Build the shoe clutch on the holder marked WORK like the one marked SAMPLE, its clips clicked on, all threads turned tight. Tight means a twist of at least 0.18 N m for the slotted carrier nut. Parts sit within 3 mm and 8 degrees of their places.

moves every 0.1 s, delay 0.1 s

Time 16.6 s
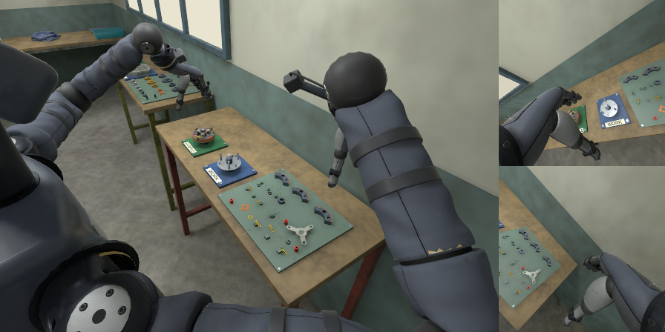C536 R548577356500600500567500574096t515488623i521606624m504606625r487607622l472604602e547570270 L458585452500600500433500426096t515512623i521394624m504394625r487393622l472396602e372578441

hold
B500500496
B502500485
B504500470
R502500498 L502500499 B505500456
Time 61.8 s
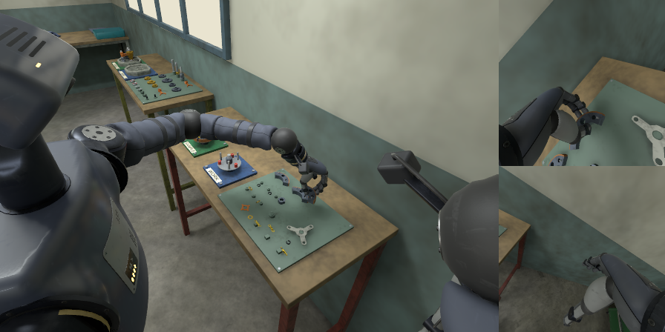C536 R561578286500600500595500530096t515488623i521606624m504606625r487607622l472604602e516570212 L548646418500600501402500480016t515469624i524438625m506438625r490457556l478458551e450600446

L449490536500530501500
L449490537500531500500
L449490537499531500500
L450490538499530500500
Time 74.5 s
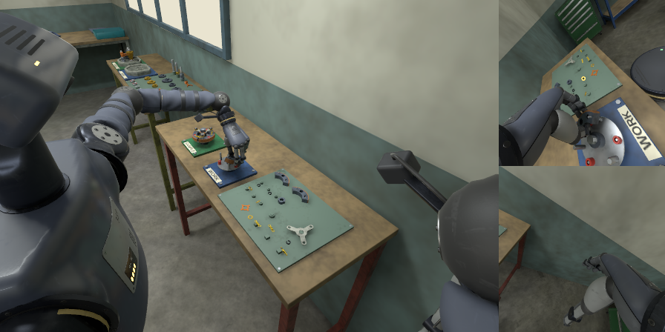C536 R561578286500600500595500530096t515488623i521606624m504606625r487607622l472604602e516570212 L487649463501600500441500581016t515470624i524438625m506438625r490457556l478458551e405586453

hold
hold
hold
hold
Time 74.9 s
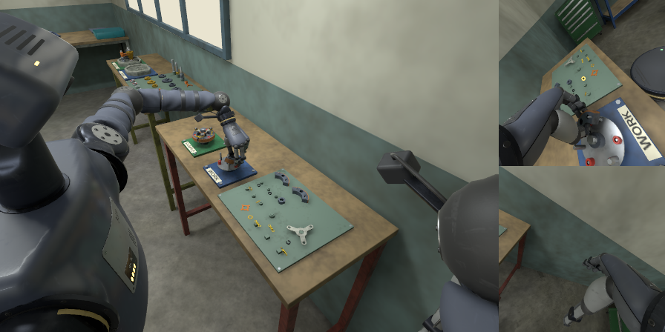C536 R561578286500600500595500530096t515488623i521606624m504606625r487607622l472604602e516570212 L487649463501600500441500581016t515470624i524438625m506438625r490457556l478458551e405586453

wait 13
Lt504485496
hold
hold
hold
hold
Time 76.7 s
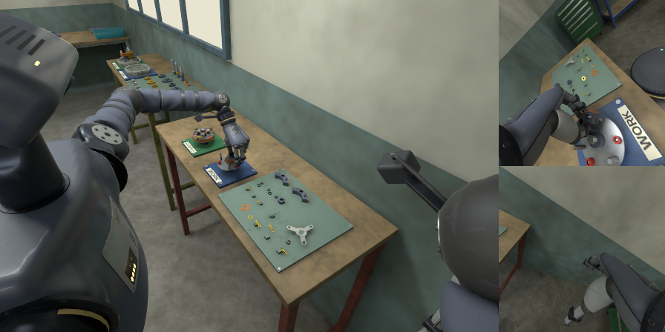C536 R561578286500600500595500530096t515488623i521606624m504606625r487607622l472604602e516570212 L487649463501600500441500581016t515470624i524438625m506438625r490457556l478458551e405586453

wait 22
Li498509497
hold
Lt503484496
L498502500500500499500t503481494i498510496m499510496
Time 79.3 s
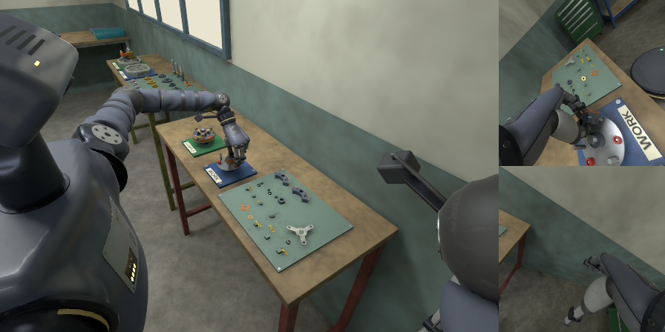C536 R561578286500600500595500530096t515488623i521606624m504606625r487607622l472604602e516570212 L487649463501600500441500581016t515470624i523438625m506438624r490457556l478458551e405586453

L499499499502500497500
L499498499503501495500t504480494
L498498499504501492500i499510497m500509496
L497497499505501490500t503480494
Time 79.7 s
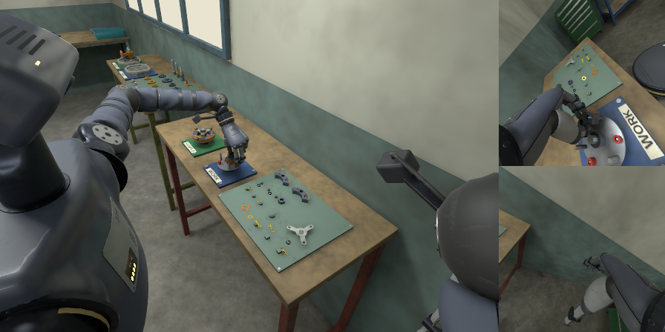C536 R561578286500600500595500530096t515488623i521606624m504606625r487607622l472604602e516570212 L487648463509600505442501581016t516470624i523438625m505439624r490457556l478458551e401583453

L497497498505501490500
L497497498505502490500
L497498498505502489500
L497498499505501489500e485490496
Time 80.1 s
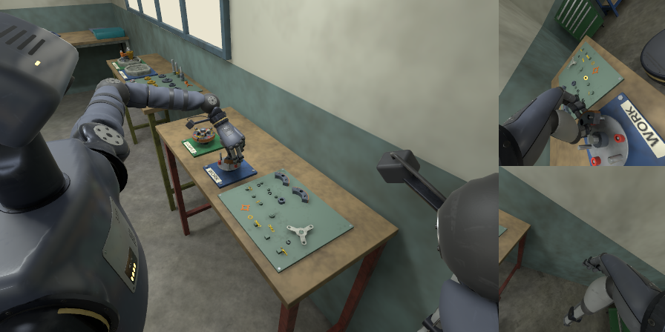C536 R561577286500600500595500530096t515488623i521606624m504606625r487607622l472604602e516570212 L486647462524596512444504583016t516470624i524438625m506439624r490457556l478458551e395578451

L497497499505501489500
L498497498505501490500
L498498498504501491500t501480493
L499499499502501494500
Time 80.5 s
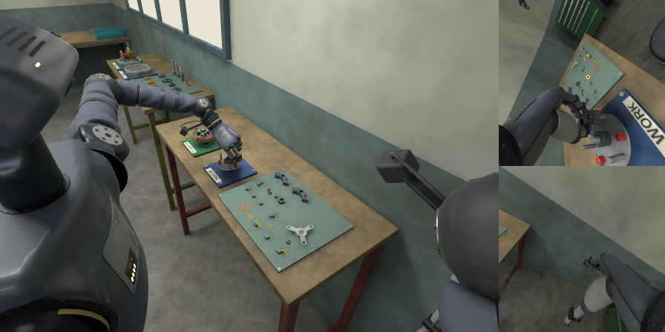C536 R561577286500600500595500530096t515488623i521606624m504606625r487607622l472604602e516570212 L486646462539590518446506584016t516470624i524438625m506439624r490457556l478458551e389574449

L499499500
hold
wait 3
Lt500480493
hold
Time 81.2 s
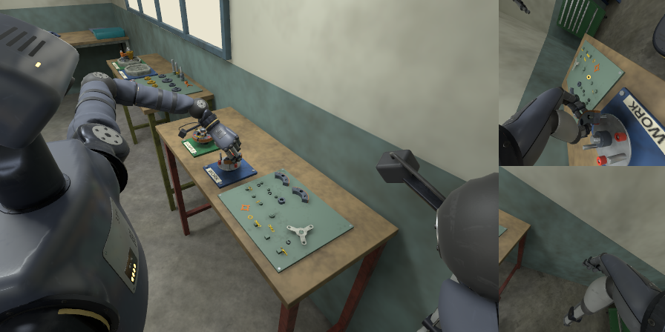C536 R561577286500600500595500530096t515488623i521606624m504606625r487607622l472604602e516570212 L486646462540590518447507584016t516470624i524438625m506439624r490457556l478458551e389574449

hold
L500500499503501503500
L501501499504501504500
L501502499503501503500
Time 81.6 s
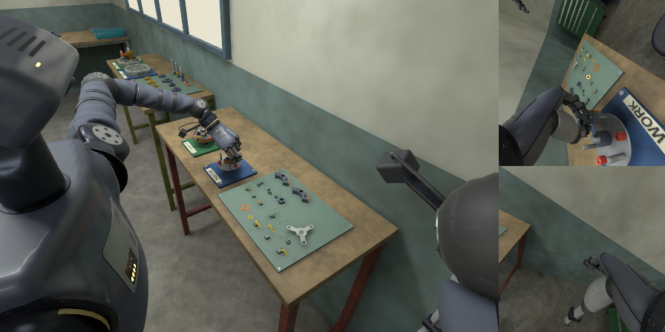C536 R561577286500600500595500530096t515488623i521606624m504606625r487607622l472604602e516570212 L486646462538590520447503585016t516470624i524438625m506439624r490457556l478458551e389574449

L500503499501502501500
L499503500
L499504500500501500500
L500504499
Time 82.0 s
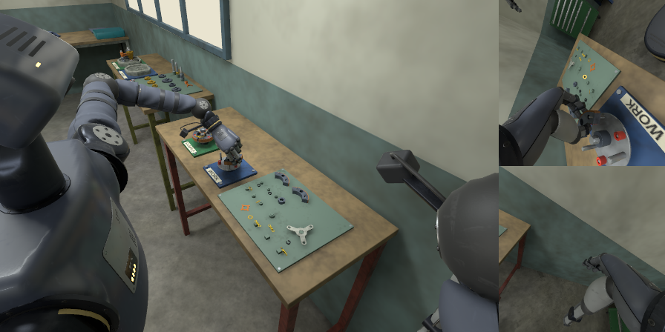C536 R561577286500600500595500530096t515488623i521606624m504606625r487607622l472604602e516570212 L486648462537590521449501586016t516470624i524438625m506439624r490457556l478458551e390575449

L500504500
L500503500
L500502500
L500501500500497500500
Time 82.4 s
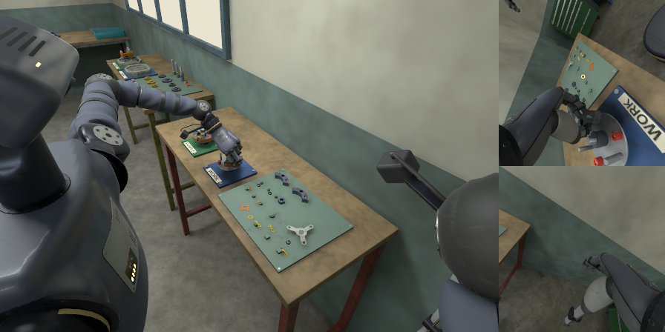C536 R561578286500600500595500530096t515488623i521606624m504606625r487607622l472604602e516570212 L486650462537590521449501586016t516470624i524438625m506439624r490457556l478458551e391575449

L499500500500495500500t499480494m500508497
L499500501500494500500
L500500501500493500500
L500501501
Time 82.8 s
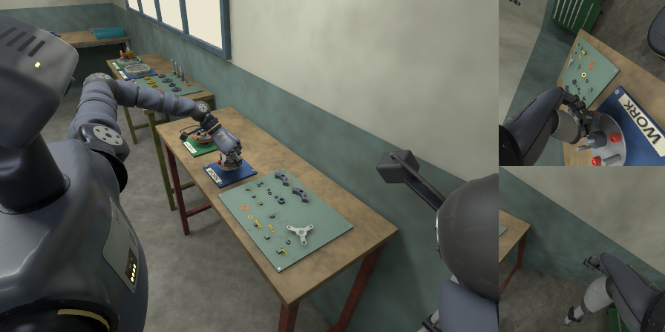C536 R561578286500600500595500530096t515488623i521606624m504606625r487607622l472604602e516570212 L486650462536591523443501582016t514469624i524438625m506438625r490457556l478458551e389574449

hold
L500500500501503500500
L500500500501505500500
L500500500500505500500
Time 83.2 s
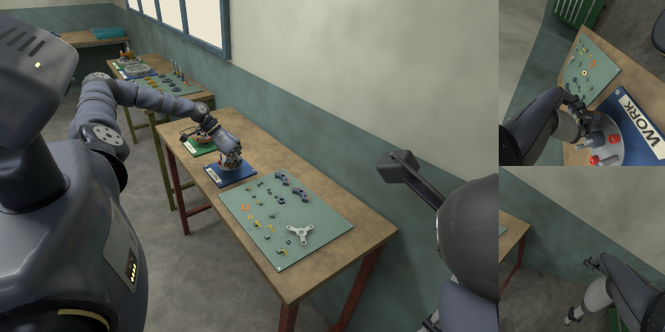C536 R561578286500600500595500530096t515488623i521606624m504606625r487607622l472604602e516570212 L486650462535590524443501582016t515469624i524438625m506438625r490457556l478458551e390574449

L500500500
L500500500500502500500
L500500500
hold
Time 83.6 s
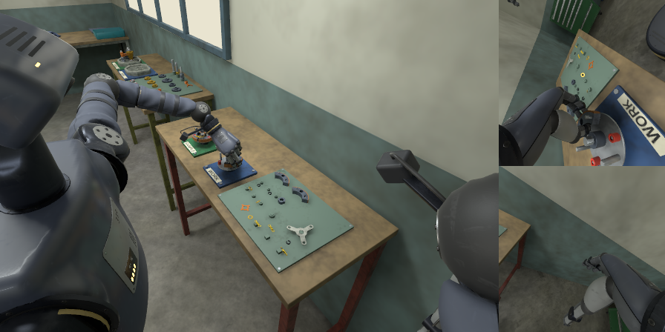C536 R561577286500600500595500530096t515488623i521606624m504606625r487607622l472604602e516570212 L486651462536590522447501585016t515469624i524438625m506438625r490457556l478458551e390575449

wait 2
L500500500t501485495i499508497m500507497
Lt500495499i500503499m500502499
Lt500501500i500499500m500499500
L500500500t500502500i500498500m500498500
Lt499502500i499498500m500498500
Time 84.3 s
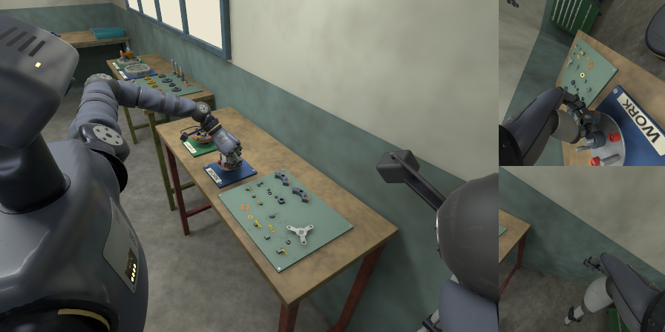C536 R561578286500600500595500530096t515488623i521606624m504606625r487607622l472604602e516570212 L486651462537590522447501585019t515471625i524436625m506436625r490457556l478458551e390575449

hold
L500500500t499502500i500499500
Lt499503500
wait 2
Lt499503500
L500498500t499504500
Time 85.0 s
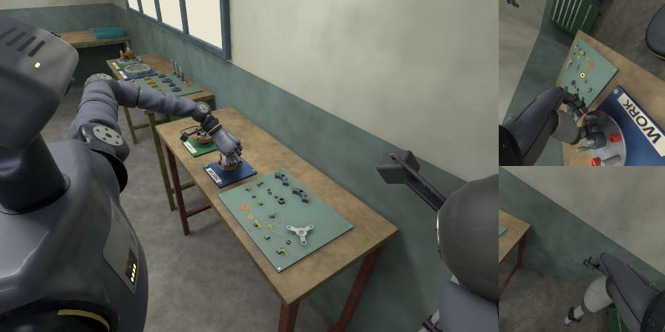C536 R561578286500600500595500530096t515488623i521606624m504606625r487607622l472604602e516570212 L486651462536590522447501585021t515471624i524435625m506435625r490457556l478458551e390575449

L500494501t499508500i500496500m500496500r500501501l500500501
L499485501t500509500i500495500m500495500r500502504l500502504
L501476500500498500500m500495500l500501503
L510472498498490502500t501503500r500502507l501502505
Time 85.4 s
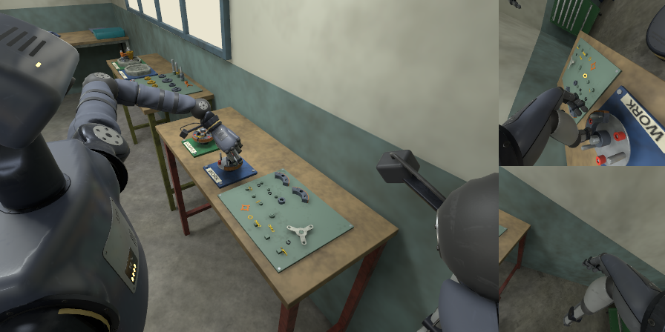C536 R561578286500600500595500530096t515488623i521606624m504606625r487607622l472604602e516570212 L486644462536590523446501584034t514480624i524431625m506431625r490459559l478460553e389573449

L521475495496480505500t501498500r500501505
L529486494495474506500t501497500r500500504l500500503
L533495494494471506500t500497500r500500502l500500503
L534501495493469505500t500498500r500500502l500500502
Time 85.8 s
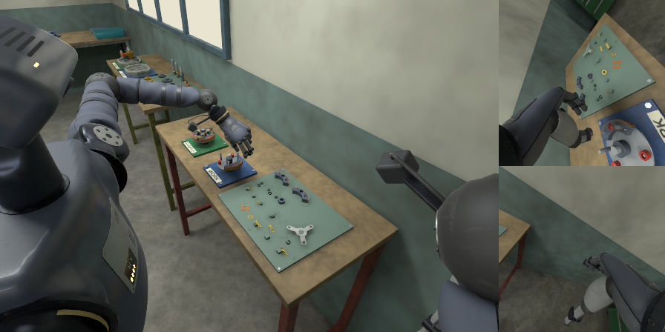C536 R561578286500600500595500530096t515488623i521606624m504606625r487607622l472604602e516570212 L497638460520594526420500560033t515478624i524430625m506430625r490460564l478460557e394576451

L533504496492467504500r500500502
L530506497492467503500l500500501
L529508497492467502500
L529510497491467501500e530519503
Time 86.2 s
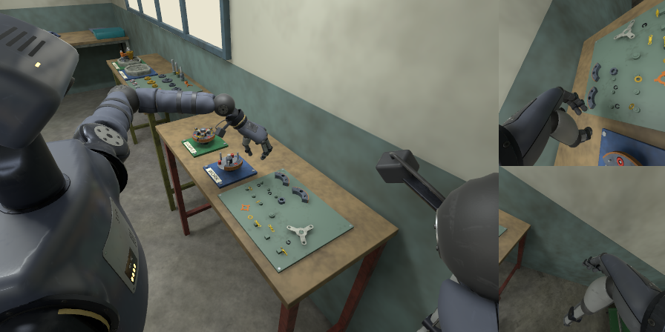C536 R561577286500600500595500530096t515488623i521606624m504606625r487607622l472604602e516570212 L508640458505598521402500522032t515477624i524430625m506430625r490460566l478460559e403585453

L529512497491467500500e531519501
L528513497492468499500
L527516497492469498500
L526515497493473497500
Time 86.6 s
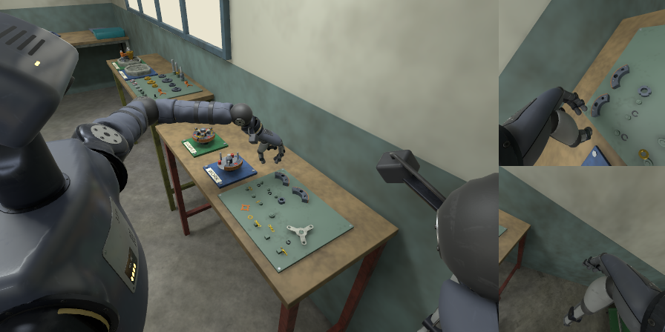C536 R561578286500600500595500530096t515488623i521606624m504606625r487607622l472604602e516570212 L522646457498600506405500468032t515477624i524430625m506430625r490460566l478460559e420597453

L523515497494477498500
L517516498496485498500
L512515498499492499500
L506511499
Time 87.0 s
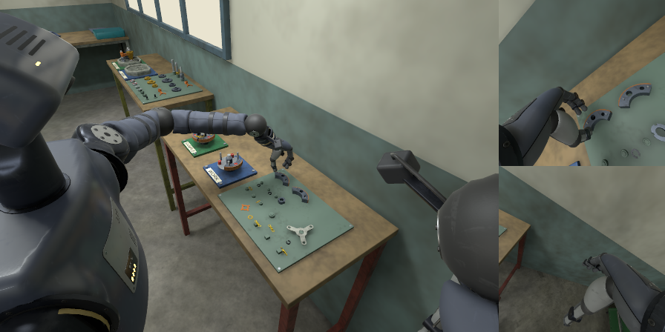C536 R561578286500600500595500530096t515488623i521606624m504606625r487607622l472604602e516570212 L531653455500600500416500446032t515477624i524430625m506430625r490460566l478460559e429603451

L501505500
L499502500
hold
hold
hold
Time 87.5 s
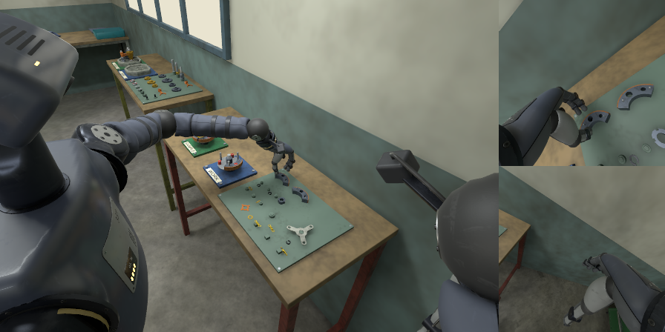C536 R561578286500600500595500530096t515488623i521606624m504606625r487607622l472604602e516570212 L531654455500600500416500446032t515477624i524430625m506430625r490460566l478460559e430604450

hold
L503504499
L506509499
L506511500500501500500
L504510500
L502509500
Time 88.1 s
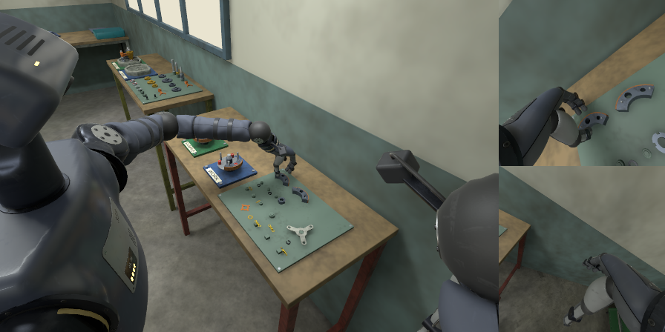C536 R561578286500600500595500530096t515488623i521606624m504606625r487607622l472604602e516570212 L533657455500600500416500446032t515477624i524430625m506430625r490460566l478460559e431606449

L500507500
L500506500
L500504500
L500502499
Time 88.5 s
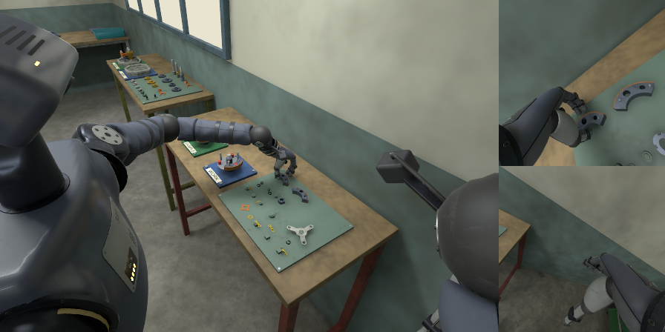C536 R561577286500600500595500530096t515488623i521606624m504606625r487607622l472604602e516570212 L533661455500600500415500447032t515477624i524430625m506430625r490460566l478460559e432607449

hold
hold
Lt500497500i500504500m500504500
Lt500496500i500505500m500505500
Lt500496500m500505500
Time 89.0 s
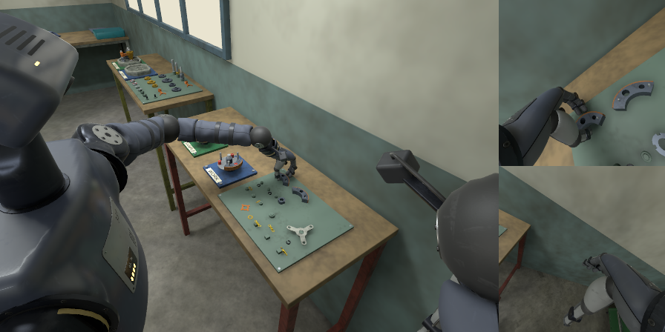C536 R561577286500600500595500530096t515488623i521606624m504606625r487607622l472604602e516570212 L533661455500600500415500447031t515476624i524430625m506430625r490460566l478460559e432607449

Lt500496500i500505500m500505500
Lt500496500i500505500m500505500
Li500505500m500505500
Lt500501500i500501500m500501500
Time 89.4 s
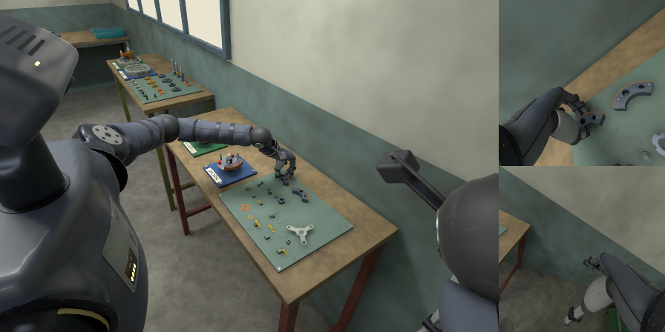C536 R561578286500600500595500530096t515488623i521606624m504606625r487607622l472604602e516570212 L533661455500600500415500447019t515472624i524437626m506437626r490460566l478460559e432607449

Lt500494498i499502499m500502498r500500499
Lt501487496i499505498m500505497r500500497l501500498
Lt502482495i499507498m500507497
Li499507498r500500497l501499497
L500498500i499508498m499507498r500500497
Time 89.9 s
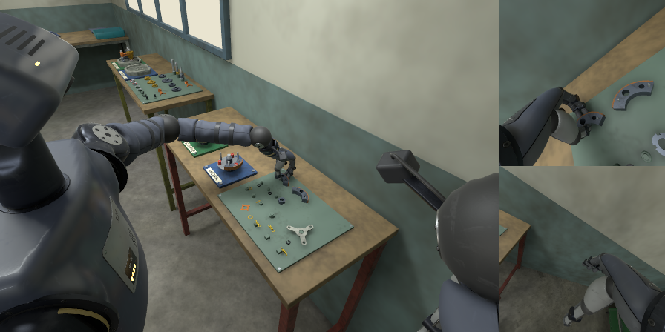C536 R561578286500600500595500530096t515488623i521606624m504606625r487607622l472604602e516570212 L533662455500600500415500447017t515470624i524438625m507438625r490460563l479460558e432607449

L500496500m499508497l500500498
L500492500r500500497l500500498
L500490500l500500498
L500489500
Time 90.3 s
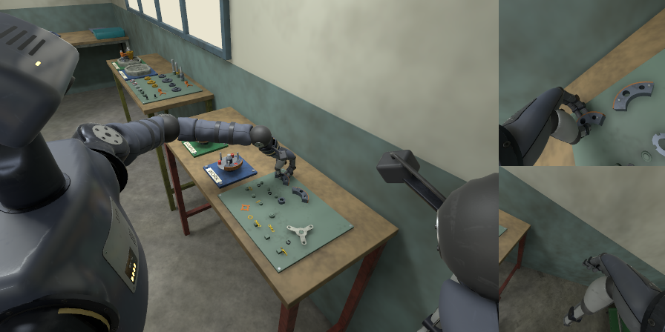C536 R561578286500600500595500530096t515488623i521606624m504606625r487607622l472604602e516570212 L533660455500600500415500447016t515469624i524438626m506438625r490460560l479460555e432607449

L500489500r500499497l500499498
L500492500
L499496500
Lr499499499l500499498
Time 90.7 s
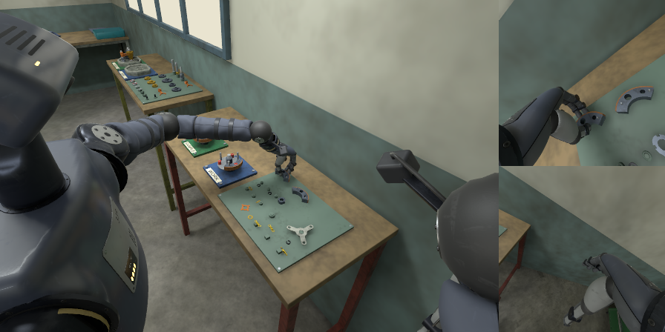C536 R561578286500600500595500530096t515488623i521606624m504606625r487607622l472604602e516570212 L533656455500600500415500447016t515469624i524438626m506438625r490459557l478459553e432606449

hold
L500499500
Lt501485496r500499499
hold
hold
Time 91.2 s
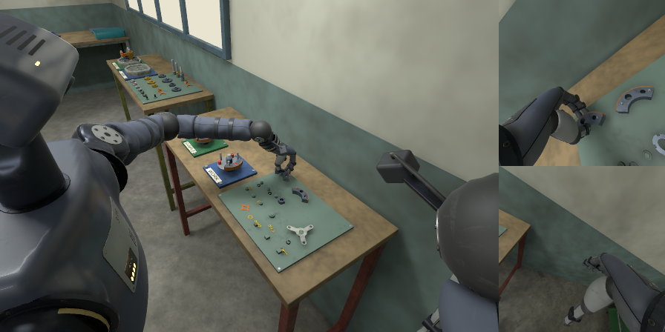C536 R561578286500600500595500530096t515488623i521606624m504606625r487607622l472604602e516570212 L533656455500600500415500447016t515470624i524438625m506438625r490458556l478458551e432606449

L498488501500498500500
L494477503500495500500
L482473509500491500500
L468476515500488500500e473479509
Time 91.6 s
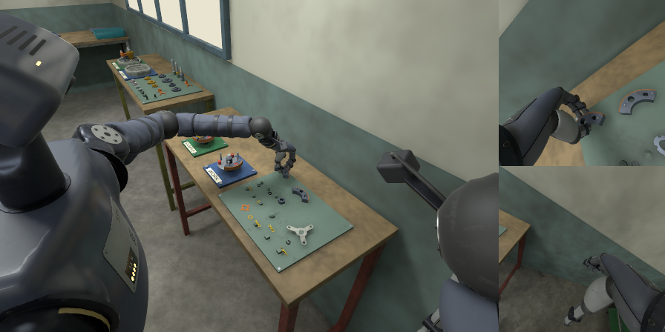C536 R561578286500600500595500530096t515488623i521606624m504606625r487607622l472604602e516570212 L531650456500600500418500442016t515470624i524438625m506438625r490457556l478458551e429603451

L458479521500485500500
L454481523499483500500
L452484524499482500500
L452486524500482500500
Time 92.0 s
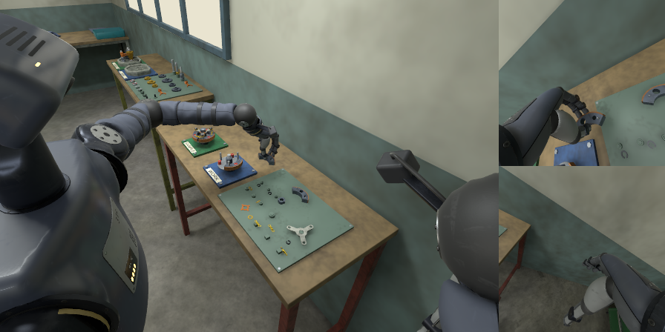C536 R561577286500600500595500530096t515488623i521606624m504606625r487607622l472604602e516570212 L516642464500600500432500427016t515470624i524438625m506438625r490457556l478458551e417595453

L453489524500483501500
L455493523500485501500
L460498520500488501500
L467502517500491500500
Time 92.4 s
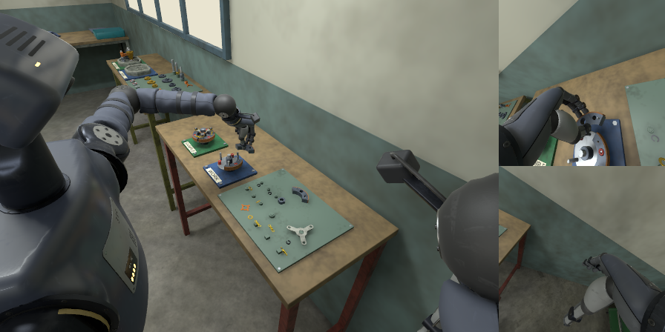C536 R561578286500600500595500530096t515488623i521606624m504606625r487607622l472604602e516570212 L495638474500600500452500412016t515470624i524438625m506438625r490457556l478458551e402584453

L478508511500495500500
L489512506
L496510502
L499504500
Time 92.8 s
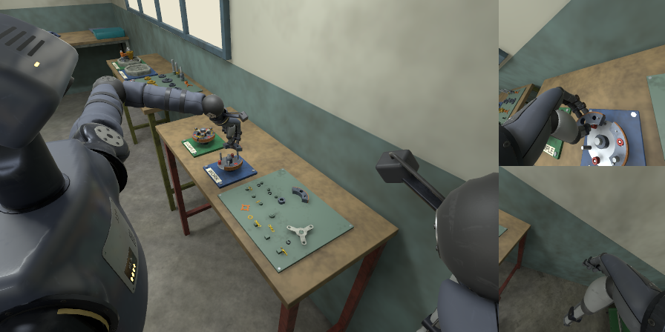C536 R561577286500600500595500530096t515488623i521606624m504606625r487607622l472604602e516570212 L484642480500600500460500408016t515470624i524438625m506438625r490457556l478458551e395577451

hold
L500500500
hold
hold
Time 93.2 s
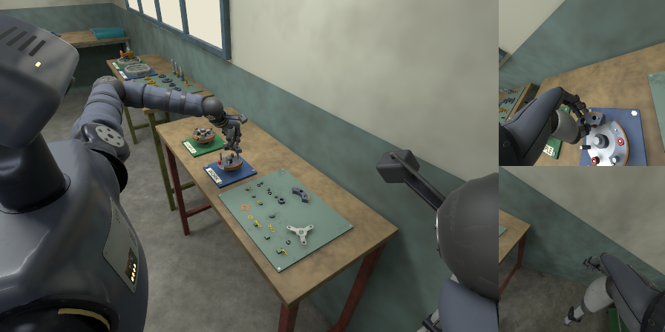C536 R561577286500600500595500530096t515488623i521606624m504606625r487607622l472604602e516570212 L484642480500600500460500408016t515470624i524438625m506438625r490457556l478458551e395577451

hold
L500499499500499500500
L500500499
L500501500
L499502500t501484495i498509497m500507497
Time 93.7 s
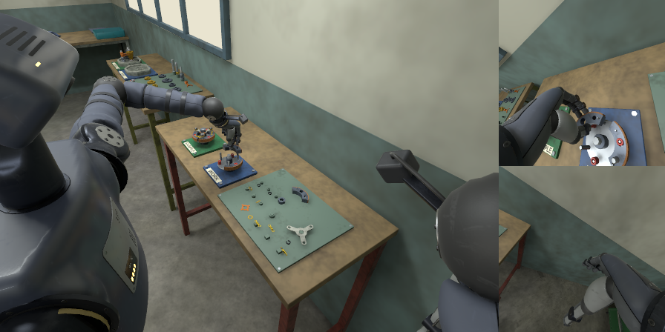C536 R561577286500600500595500530096t515488623i521606624m504606625r487607622l472604602e516570212 L485642480500600500461500408016t515470624i524438625m506438625r490457556l478458551e395578451

L499503500
L500502500
L500502500
hold
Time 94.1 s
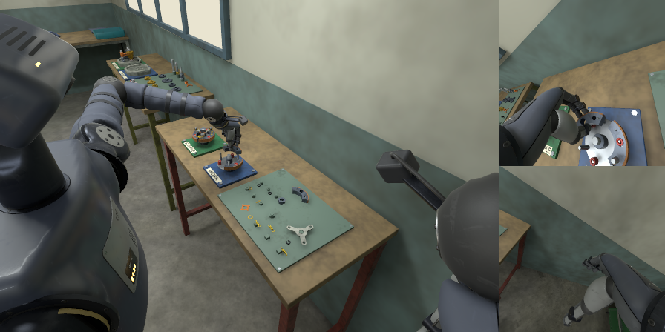C536 R561577286500600500595500530096t515488623i521606624m504606625r487607622l472604602e516570212 L484644480500600500461500408016t515470624i524438625m506438625r490457556l478458551e395578451

hold
L500500500
hold
hold
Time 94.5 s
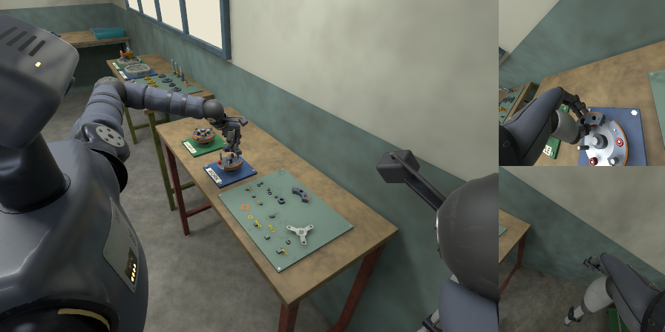C536 R561578286500600500595500530096t515488623i521606624m504606625r487607622l472604602e516570212 L484644480500600500461500408016t515470624i524438625m506438625r490457556l478458551e395578451

hold
L500500500
L500502500
L500505500
L500506500
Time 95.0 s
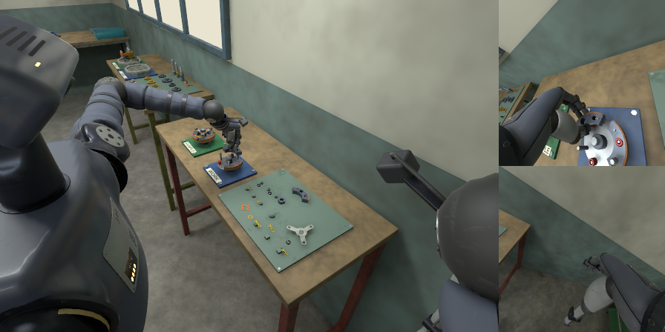C536 R561578286500600500595500530096t515488623i521606624m504606625r487607622l472604602e516570212 L484645480500600500461500408016t515470624i524438625m506438625r490457556l478458551e396578451

L500506500500502500500
L500505500500503500500
L500504500500502500500
hold
